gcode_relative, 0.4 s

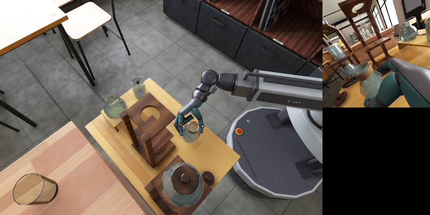R 641 -88 60, 12 89 -45, 99 -14 -1, 63, tips 15 5 123, 24 84 123, 6 83 123, -8 29 64, -17 31 56. Base. Camera 817 157 789, -11 -46 -88, -96 27 -2

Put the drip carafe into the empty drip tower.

G91 G1 X32.4 Y-18.4 Z1.0 A0.3 B0.8 C-13.8 S48.7
M100 (thumb) 1.4 -0.8 0.3
M100 (index) -1.2 -0.1 0.0
M100 (ring) 0.1 0.0 -1.2
